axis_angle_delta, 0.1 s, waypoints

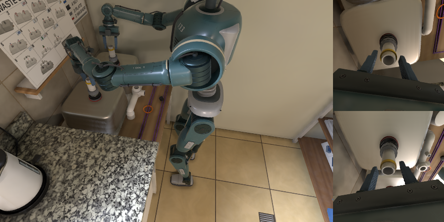R 577 -270 267, 3 22 -97, -98 -17 -7, 53. L 580 52 260, 0 -1 -100, -91 40 0, 53. Base. Camera 73 738 927, 9 -64 -77, -99 -16 2

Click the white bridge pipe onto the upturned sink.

right position: -0.1 -0.1 1.7; rotation: -0.99 0.12 0.04 0.7
left position: -0.1 0.2 2.1; rotation: 0.61 -0.43 0.66 0.5
base: 0.0 0.0 0.0
